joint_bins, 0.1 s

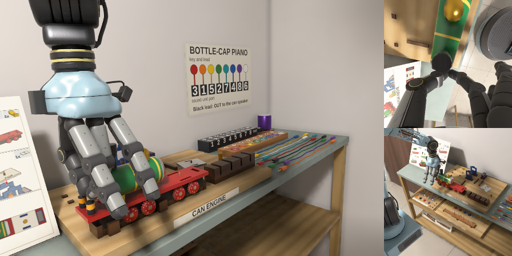R joints -64 55 -51 104 57 51 148, 643 313 125, 0 1 -100, -96 -29 0, 0, tips 0 -11 176, 30 110 168, 0 9 178, -30 115 165. Torso joints 595. Camera 229 402 280, 80 -57 -19, -59 -81 -6

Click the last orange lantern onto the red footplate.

129 129 129 128 129 127 128 0 128 128 128 128 128 128 128 128 128 128 128 128 128
